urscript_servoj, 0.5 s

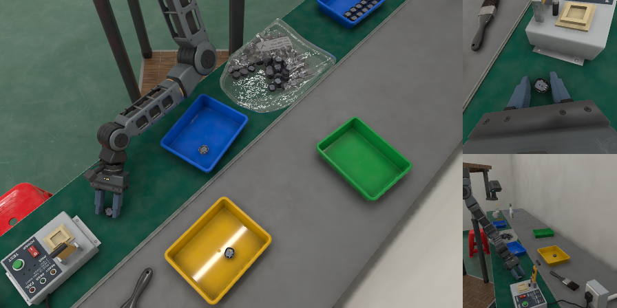R joints 126 -26 -88 97 -2 -54 147, 879 -143 23, 70 -17 -69, -25 -97 -1, 41. Torso joints 416. Camera 1264 204 1052, -48 1 -88, 2 100 0
servoj([2.1979, -0.4488, -1.5314, 1.6872, -0.0342, -0.9489, 2.5620])
rq_move(143)
set_torso([0.416])

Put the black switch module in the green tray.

servoj([2.1987, -0.4496, -1.5304, 1.6830, -0.0347, -0.9453, 2.5602])
rq_move(252)
